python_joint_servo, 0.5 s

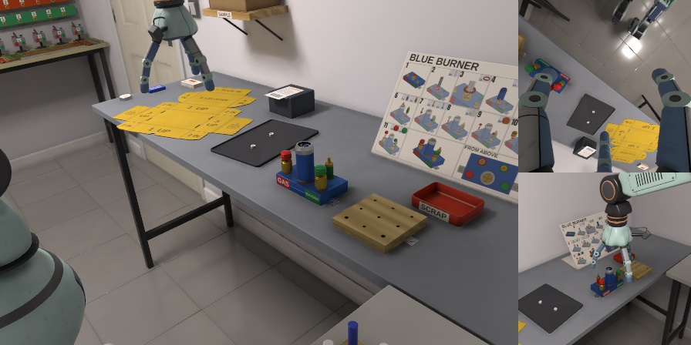R joints 8 0 102 1 70 -99, 397 -55 1154, 0 0 -100, 0 100 0, 142, tips 0 -82 147, 71 41 147, -71 41 147. Torso joints 276. Base. Camera -178 -804 1404, 64 61 -46, 66 -75 -9
arm.servo_j([0.147, 0.008, 1.776, 0.021, 1.220, -1.723])
arm.gripper.move(0.142)
arm.move_thumb(0.000, -0.082, 0.147)
arm.move_index(0.071, 0.041, 0.147)
arm.move_middle(-0.071, 0.041, 0.147)
torso.move(0.276)
base.move(0.000, 0.000, 0.000)

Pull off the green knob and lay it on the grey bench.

arm.servo_j([0.146, 0.010, 1.775, 0.021, 1.221, -1.723])
base.move(0.086, -0.064, 0.002)
